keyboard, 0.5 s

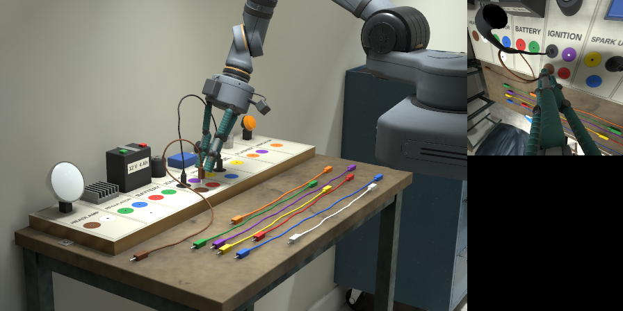R -56 499 1559, -31 89 -34, -31 25 92, 14. Base. Camera 585, 0 29 96, 100 -1 0

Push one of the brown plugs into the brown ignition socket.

> f18 x14
